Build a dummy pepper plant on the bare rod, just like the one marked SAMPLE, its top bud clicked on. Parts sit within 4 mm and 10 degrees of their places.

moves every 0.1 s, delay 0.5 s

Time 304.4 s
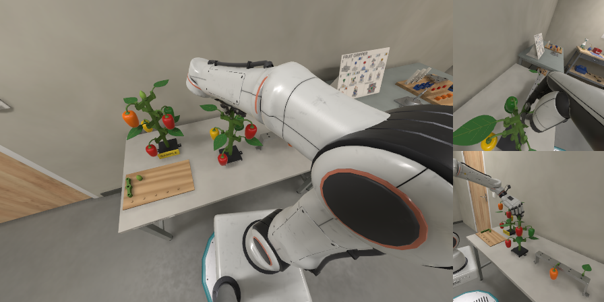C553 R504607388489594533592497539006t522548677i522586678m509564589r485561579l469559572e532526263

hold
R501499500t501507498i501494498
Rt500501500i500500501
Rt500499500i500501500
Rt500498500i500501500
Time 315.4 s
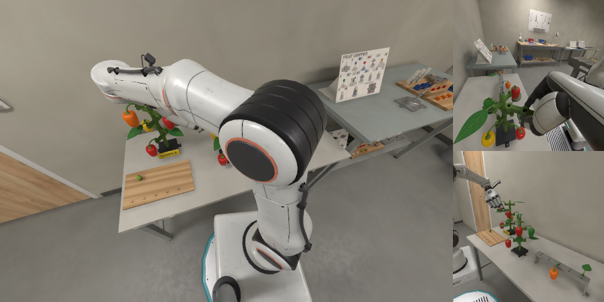C553 R486592368525586544593492463012t522541677i522585678m510564589r486561580l469560572e512529280

R513505512502502500500
R506503505
hold
hold
hold
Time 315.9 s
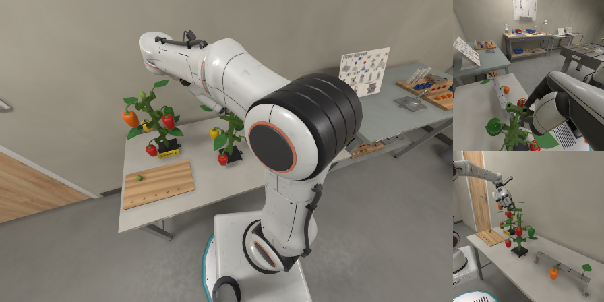C553 R502590380525586545588500452012t522541677i522585678m510564589r486561580l469560572e517529282

hold
hold
hold
hold
hold
R501499500
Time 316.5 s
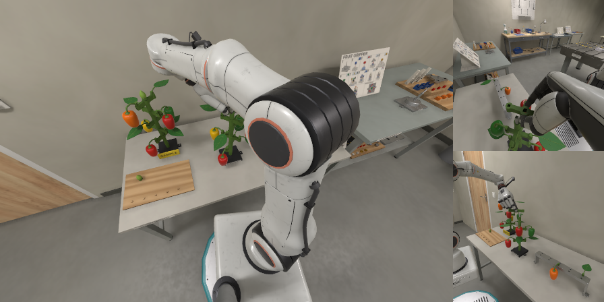C553 R503591381526585546587500451012t522541677i522585678m510564589r486561580l469560572e517529282

hold
R501499501
R501500503
R501500504
R501500504
R501499504500499500500
R501499505
R501499505500499500500
R501500505
R501500504500499500500
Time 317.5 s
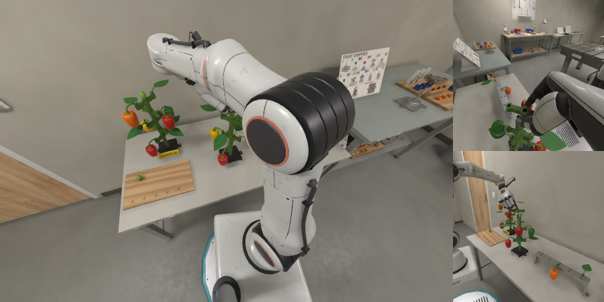C553 R503591383526585546587500451012t522541677i522585678m510564589r486561580l469560572e517529284

R501500504
R501500503
R501502502
R501503500
R502504499
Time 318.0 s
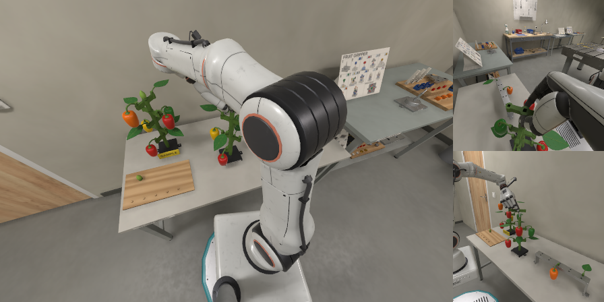C553 R503592386525585546588500452012t522541677i522585678m510564589r486561580l469560572e516530286

R502504499
R501504500
R501503499
hold
hold
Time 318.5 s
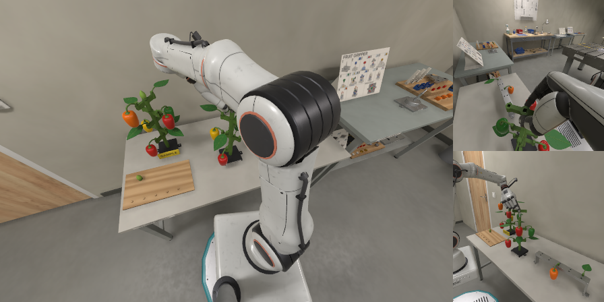C553 R503593387525585546588499453012t522541677i522585678m510564589r486561580l469560572e515530286

hold
hold
hold
hold
hold
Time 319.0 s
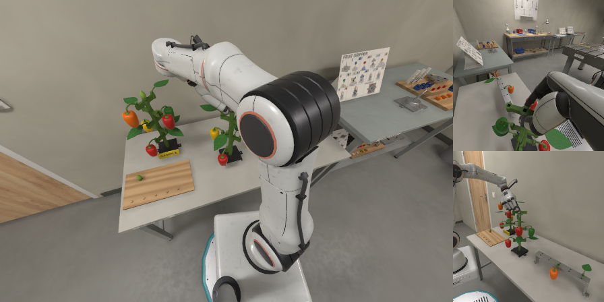C553 R503595387525585546588500453012t522542677i522585678m510564589r486561580l469560572e515530286

R501505498
R501510498
R501512499t500513497i502489497
R501511499
R501509498
R501506498
R501503499
R501501499499499500500
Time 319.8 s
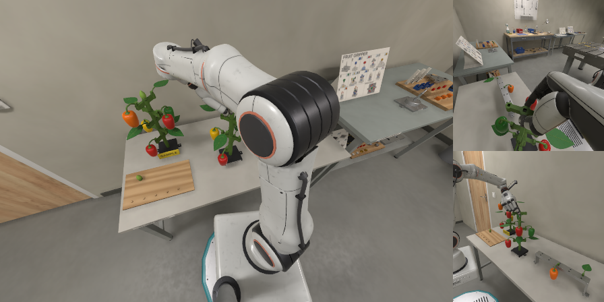C553 R503599387525585546588500453012t522541677i523585678m510564589r486561580l469560572e515531287

hold
R501499498500500500500
hold
hold
R501499499t500507498i500494498
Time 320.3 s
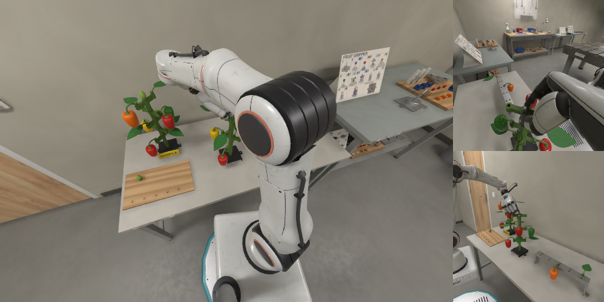C553 R503602387525585546588499453012t522542677i523585678m510564589r486561580l469560572e515531287

R501498499t499500500i500499500
Rt500499500i500501500
Rt500498500i500502500
Rt500498500i500502500
Rt500498500i500503500
Rt500495500i499509500m500498504r500497504l501497503
R501496498t500497500i499506500m500497506r500496505l500498504
R499491494t500493500i499509500m499498511r500497509l501497508
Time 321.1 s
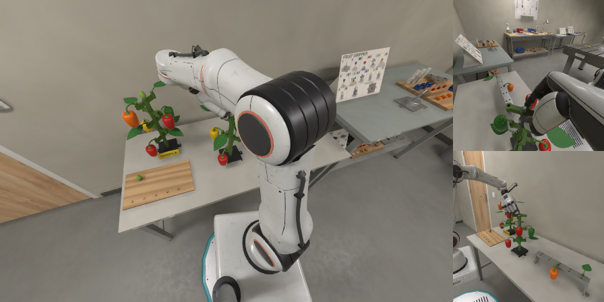C553 R503602387525585546588499453015t522540677i523587679m510564589r486561580l469560572e514531287

R496485489t500493500i499509500r500499506l500499505
R493480484t500495500
R495479483m500500503r500500503l500500502
R502482487499499500500m500500503r500500503l501500502
R515486494497497500500m500500503r500500503l501500502
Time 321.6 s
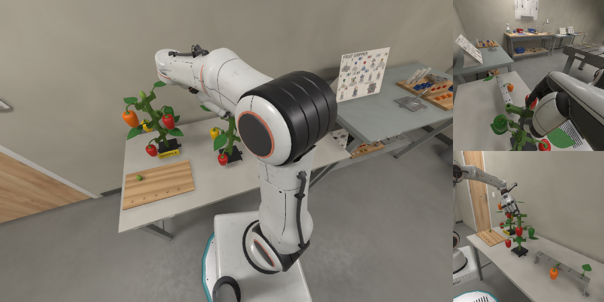C553 R503600386525585546588499453022t521535677i522596679m509561596r486557585l469557577e515530286

R531489501495493501500m500501503r500500503l501500502
R545495508491489501500l500500502
R555506513486485502500
R558518518484482502500l500499502
R556526522485481502500m500500501
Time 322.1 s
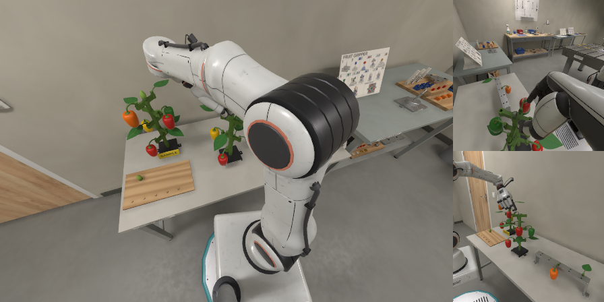C553 R503591380524586545590498456032t521530677i521604679m509561603r486557591l470556582e518528281

R551531524487483502500
R549534526489484502500
R549536526492486501500
R549536525494487500500
R548536524496489500500
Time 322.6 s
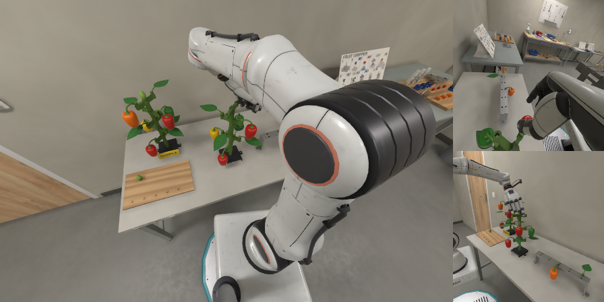C553 R529597387509596528599495484032t521530677i521604679m509562605r486557594l469555585e527526275

R547535523497490499500
R548536522499491499500
R548536520500493499500
R549536517500494498500
R550538516501493498500
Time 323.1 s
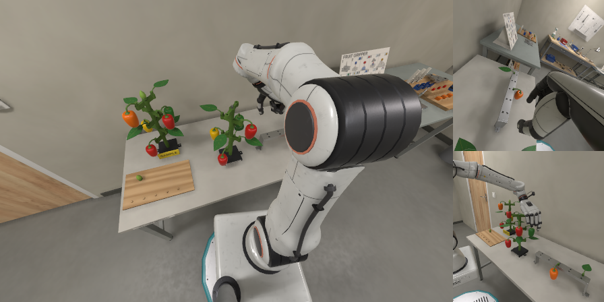C553 R554616400501599512599498510032t521530677i521604679m509562605r486557594l469555585e530528284

R547536513502494498500t500505500i500493500
R545537510502495498500
R539534508502496498500t500505500i500492499
R530530505502497498500t500504500
R521524502t500502499i500495499m500500499l501500499
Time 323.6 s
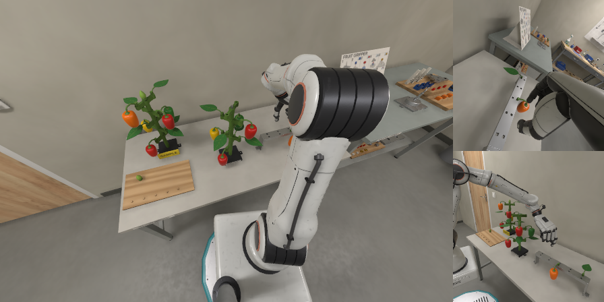C553 R580636410500600508597498525032t521530677i521604679m509562605r486557594l469555585e536533298

R512518500t500501500i500499500m500501500l501500500
R505511500501500499500t500502500i500498500
R502505499t500506499i500495499m500500498r500500497l500501498
Rt500501500i500499500m500500501r499500500l500501500
R500499499i500502500r500500501
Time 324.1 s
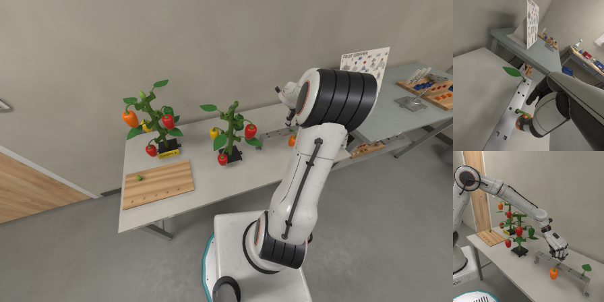C553 R599653414501600508595496532021t522537677i522595678m509562605r486557594l470555585e544539307

Rr500500502l500499501
hold
hold
hold
hold
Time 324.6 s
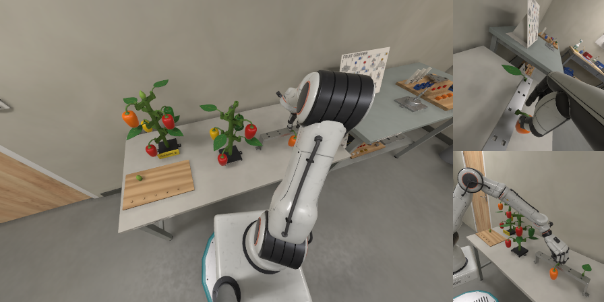C553 R601656414502600509595495532017t522539676i522593678m509562605r486557593l470556584e545540309

R499499499
hold
R499499499
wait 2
R499503501t500505500i499497500
R498507503501501500500
R498511504501502501500t500505500i500496500
R498510503t500504500i500496500
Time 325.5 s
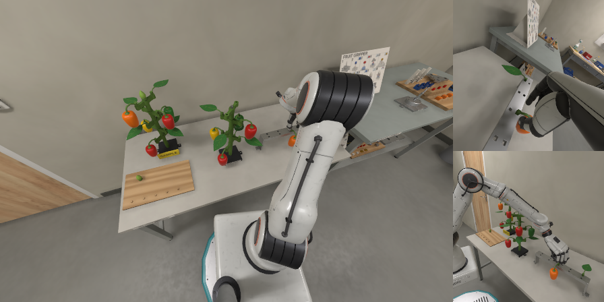C553 R600656414502600509595495532020t521538676i522595678m509562606r486557594l470555585e545540309

R499510501i501496500
R499507500501500500500t500499500i499500500
R500504499t500505499i500495499m500500498r500500499l501501499
Rt500501500i500498500m499500500r499500500l501500500
Rt500505499i501495499m500500499r500500499l500500499
Rt501511497i502489497m500500495r500500496l500500497
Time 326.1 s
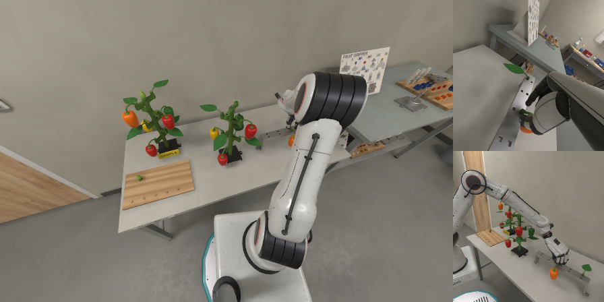C553 R599661416501600510595496530011t522544677i522591678m509562606r486557594l470555585e545542313

Rt500500501i500500501m500500501r500500501l500500501
Rt499500501i499500501m500500502r500500501
Rt499500500i499500500m500500502l501500501
Rt501514496i502487496m500500496r500501496l501501497
Rt502521493i503480493r500500496
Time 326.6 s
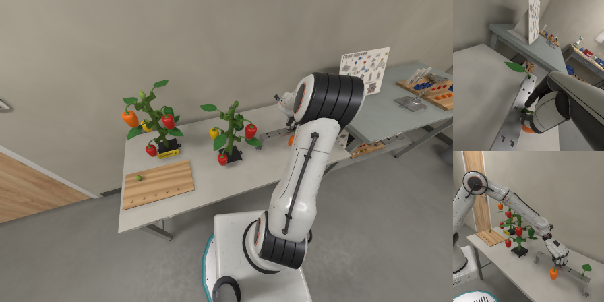C553 R600663416501599510595496530005t522548676i522586677m509562605r486557593l470555584e546543313

Rm500500495r500500496l501501496
Ri503483494m500500495r500500496l501501496
R500498499t502518494r500500496
R500493499m500500496r500501496l500501497
R500487499m500500496r500501496l500501497
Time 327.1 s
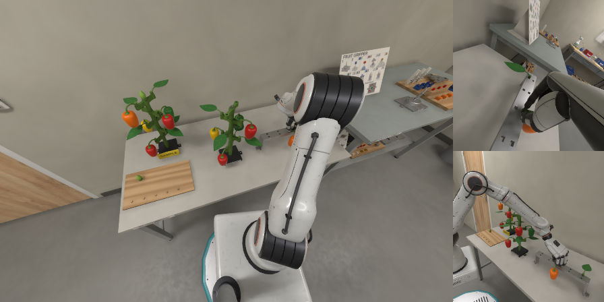C553 R599663416501599510595496530000t522553675i523581677m509562603r486557591l470556582e546543313

R500483500
R499482500m500500496r499501496l500501497
R499484499m500500496l500501497
R500488499
R500493499m500501497r500502498
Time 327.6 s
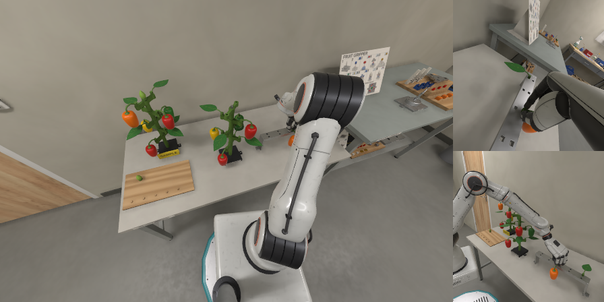C553 R600662416501599510595496530000t521553675i523581677m509562596r486558586l470558577e545542312

R500497499
hold
hold
R497494496
R492488491499502500500
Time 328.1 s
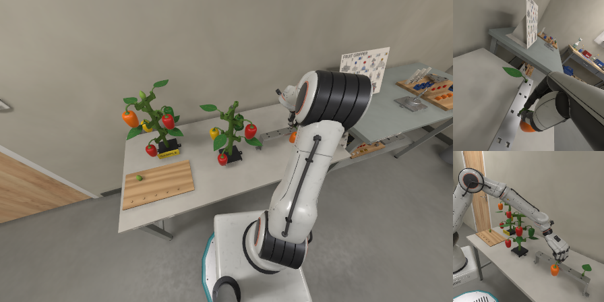C553 R599654416501599511595495530000t521553675i523581677m510563591r486558581l469559573e544540309

R483484484499504500500
R475484478498505500500
R466484473498506499500
R459485473497508498500
R457486478497510496500
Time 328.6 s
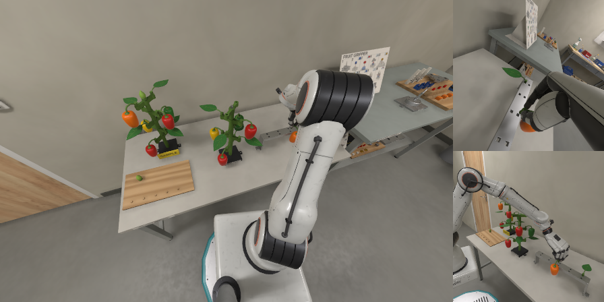C553 R597651414502599510596496528000t521553675i523581677m510564589r486560580l469559573e543538307

R460488486497511496500
R468492490496510498500
R475496490495509500500
R483497491
R489497493498502502500
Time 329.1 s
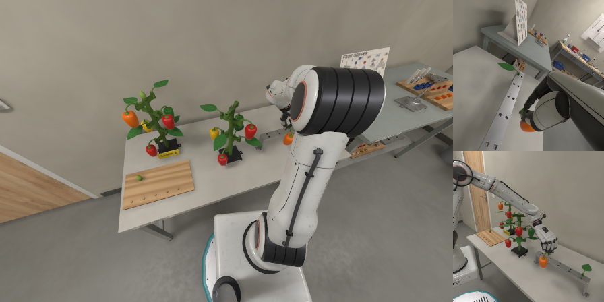C553 R580644403506600508598492516000t521553675i523581677m510564589r486560580l469559573e535533298

R494497495
hold
hold
R501500499
hold
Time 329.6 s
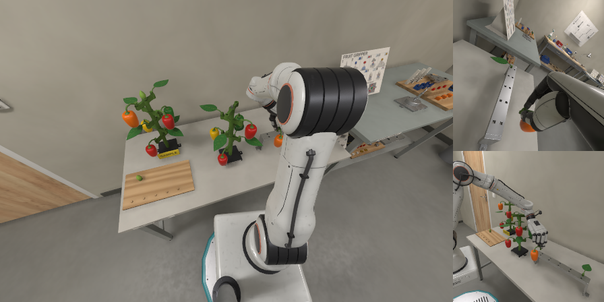C553 R568641398509600502600491504000t521553675i523581677m510564589r486560580l469559573e531533298

hold
hold
hold
hold
R501498499
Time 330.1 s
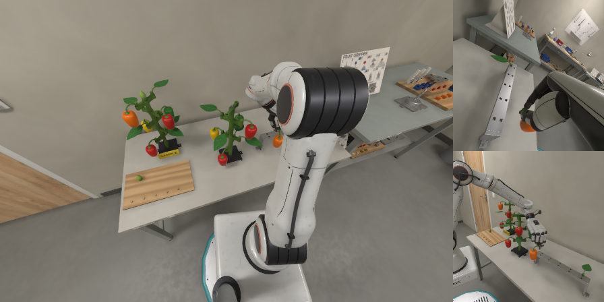C553 R567641397508600502600492504000t521553675i523581677m510564589r486560580l469559573e531533298

R501492499e500493501
R500484499e500485501
R500477499e500480500
R500474499e500479498
R500475499e500479499
R500477499e500479500
R500479499e500479501
R501479499e500479501
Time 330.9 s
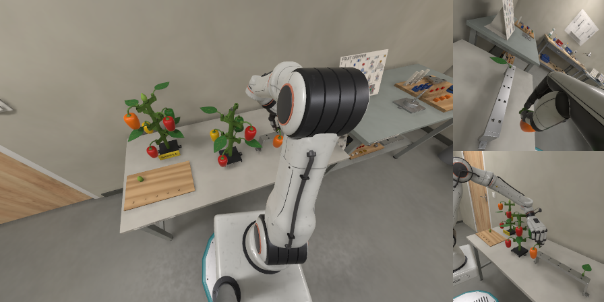C553 R567640397508600502600492504000t521553675i523581677m510564589r486560580l469559573e531533298

R501479499e500479501
R500477499e500479500
R500479499t504518494r499501499e500480501
R500484499e500481503
R500492499e500487503
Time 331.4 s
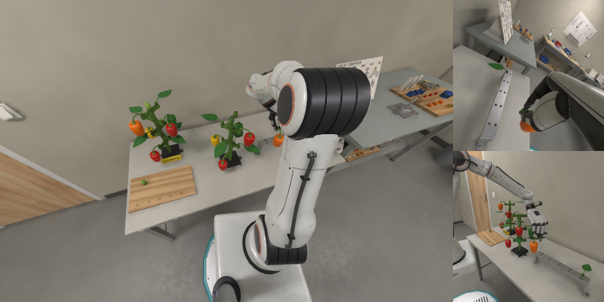C553 R567639397508600502600492504000t521553675i523581677m510564589r486560580l469559573e531533298

hold
hold
hold
hold
R494496496
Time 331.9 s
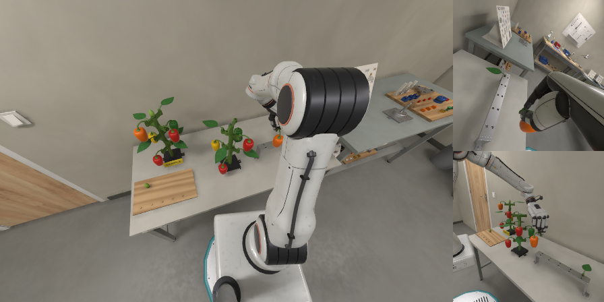C553 R567641397508600502600492504000t522553676i523581677m510564589r485561580l469559573e531533298

R487493492500501500500
R479488485500502500500
R473483479500503501500
R467479472498504500500
R462475466497504499500
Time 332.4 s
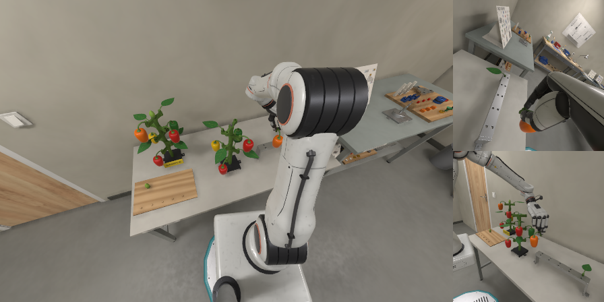C553 R566641397508600502600492504000t522553676i523581677m510564589r485561580l469559573e531533298

R458474466495505496500
R456474470494507494500
R450476478494509493500
R447478487496511494500
R444482494498514497500t502518494
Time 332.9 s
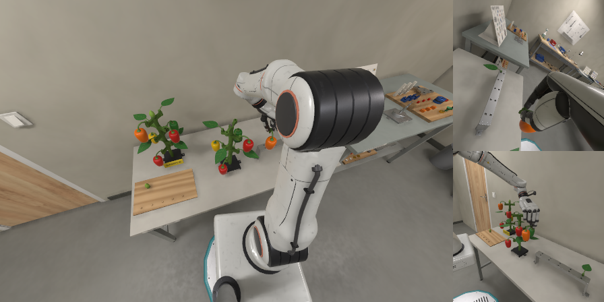C553 R550632385509600500600491498000t522553676i523581677m510564589r485561580l469559573e528529287

R445487498500516501500
R447490500501517505500
R453493500501516507500
R461496500501514508500
R470498501501511508500
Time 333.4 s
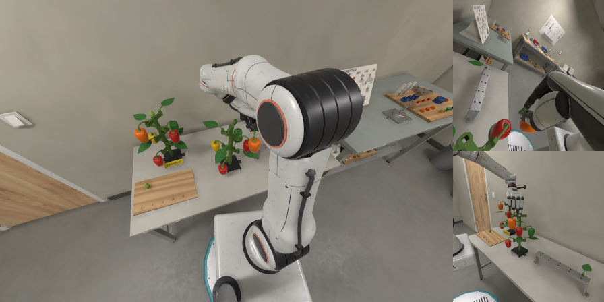C553 R524619375519598493596480481000t522553676i523581677m510564589r485561580l469559573e519531291

R482501502501507506500
R491503503501504505500
R497502502500502503500
hold
R501499499500500501500
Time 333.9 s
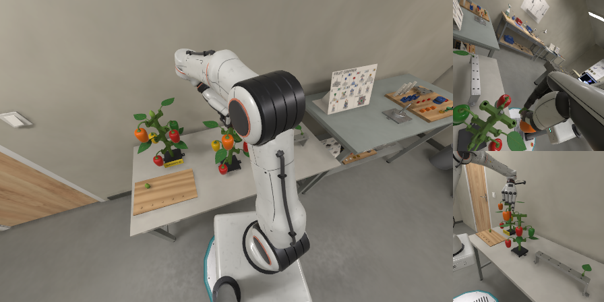C553 R500616375508599493589490455000t522553676i523581677m510564589r485561580l469559573e511537301

hold
hold
hold
hold
hold
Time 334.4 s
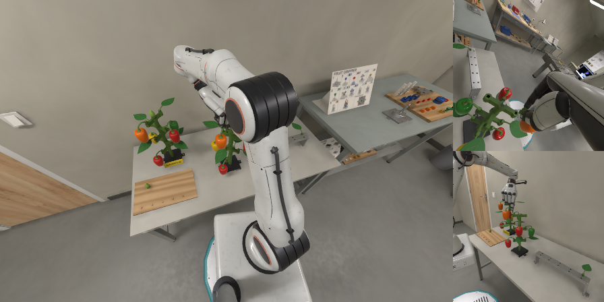C553 R496617376504600493587493451000t522553676i523581677m510564589r485561580l469559573e511538303

hold
hold
R502499499
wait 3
R502499499
R502500500499499501500
R503501502498499501500
R503503503498499501500
R502503502499499501500
R502502502500499501500
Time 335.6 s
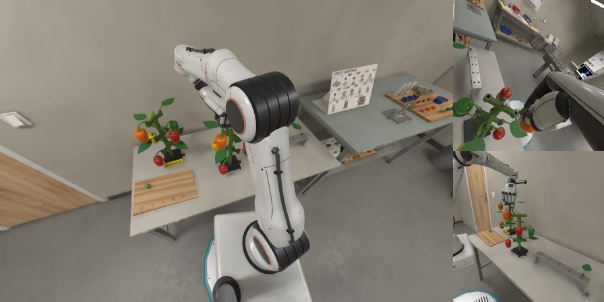C553 R497617376503600493587494452000t522553676i523581677m510564589r485561580l469559573e511538303

R503502501500499501500
R503503499
R502503497
R502502497
R502502498
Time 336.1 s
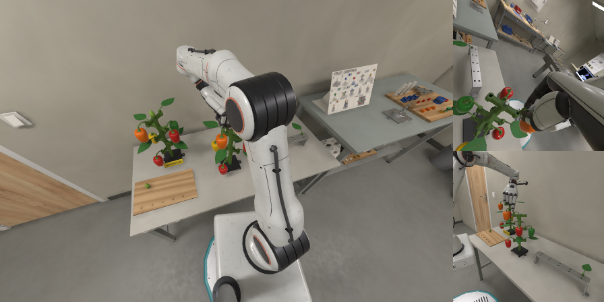C553 R497618378502599490588494453000t522553676i523581677m510564589r485561580l469559573e511539304

R501503499
R501504499
R501504499
R501504499
R501504499
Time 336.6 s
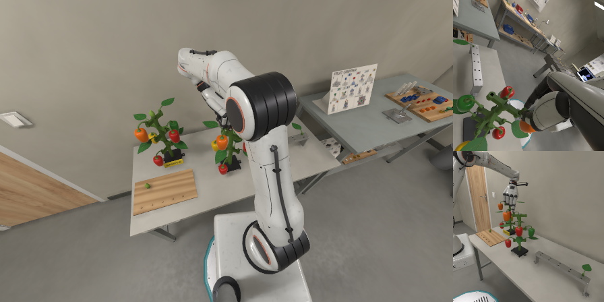C553 R498620377501600490589494454000t522553676i523581677m510564589r485561580l469559573e511539304

R501504499
R501504499
R501503499
hold
hold
